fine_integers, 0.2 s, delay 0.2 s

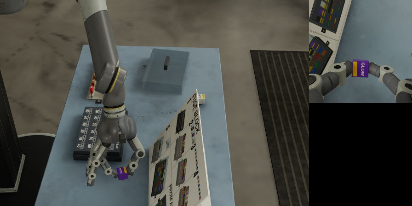R 511 -654 980, 7 -35 -93, -98 -19 0, 21, tips 0 -24 175, 30 96 176, 0 21 177, -30 95 176. Camera 574 -1607 2027, 3 77 -64, 100 -4 0
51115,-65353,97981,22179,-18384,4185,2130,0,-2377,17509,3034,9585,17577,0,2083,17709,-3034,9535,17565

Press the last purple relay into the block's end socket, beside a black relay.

50511,-63449,98506,24978,-15024,4624,685,0,-152,16621,3034,9561,17587,0,-1206,16121,-3034,9497,17581
